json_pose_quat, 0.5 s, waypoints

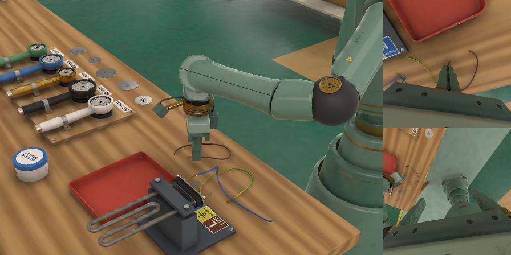R 406 66 393, 0 0 -100, 0 -100 0, 110. L 460 391 36, 1 -1 -100, 26 -97 1, 3. Camera 281 1353 753, 16 -82 -55, -98 -20 1
{"right": {"position": [0.406, 0.066, 0.393], "rotation": [0.000, 1.000, 0.000, -0.001], "gripper": 0.110}, "left": {"position": [0.460, 0.391, 0.036], "rotation": [0.005, 0.992, 0.129, 0.004], "gripper": 0.003}}

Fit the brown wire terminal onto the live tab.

{"left": {"position": [0.429, 0.429, 0.105], "rotation": [0.245, 0.960, 0.122, 0.053], "gripper": 0.000}}
